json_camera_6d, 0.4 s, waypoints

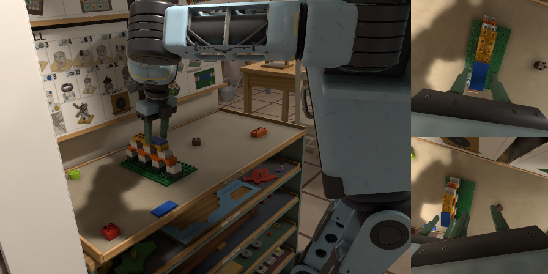R -157 -131 1108, 5 92 39, 26 -38 89, 47. L -144 0 1004, -9 87 49, 66 -32 68, 47. Base. Camera 1305, -5 -92 -38
{"right": {"position": [-0.157, -0.131, 1.108], "rotation": [-0.964, -0.058, 0.258, 0.260, -0.384, 0.886], "gripper": 0.047}, "left": {"position": [-0.144, 0.000, 1.004], "rotation": [-0.745, -0.385, 0.545, 0.661, -0.315, 0.681], "gripper": 0.047}, "base": [0.000, 0.000, 0.000]}

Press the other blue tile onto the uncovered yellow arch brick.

{"right": {"position": [-0.157, -0.130, 1.108], "rotation": [-0.964, -0.056, 0.259, 0.260, -0.384, 0.886], "gripper": 0.047}, "left": {"position": [-0.142, -0.015, 0.975], "rotation": [-0.745, -0.384, 0.545, 0.661, -0.316, 0.681], "gripper": 0.047}, "base": [0.000, 0.000, 0.000]}
